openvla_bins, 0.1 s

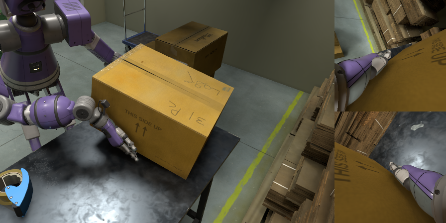R -119 90 1028, 73 1 68, 14 98 -17, 3, tips 55 104 74, 26 141 100, 2 102 125, -14 81 122. L -12 -37 1204, 4 85 -52, -68 -36 -64, 9, tips 55 -104 74, 27 -144 97, 3 -111 123, -13 -85 122. Camera 788, 7 -79 -61

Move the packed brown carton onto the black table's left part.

128 130 129 129 128 128 0 128 128 128 128 128 128 129 128 128 128 128 128 128 130 129 130 126 130 16 128 128 128 128 128 128 130 128 129 128 129 128
